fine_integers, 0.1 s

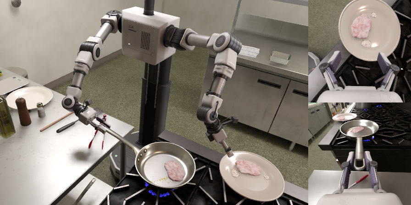R 637 181 129, -11 95 -30, 99 12 0, 26. L 412 712 140, -28 50 -82, 75 65 14, 91. Camera 1325 843 917, -72 -42 -55, -55 83 8
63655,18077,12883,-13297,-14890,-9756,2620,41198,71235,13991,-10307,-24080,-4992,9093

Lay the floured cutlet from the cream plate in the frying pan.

63646,18111,12917,-13300,-14881,-9755,1641,39241,75040,13639,-12829,-22387,-5252,9495
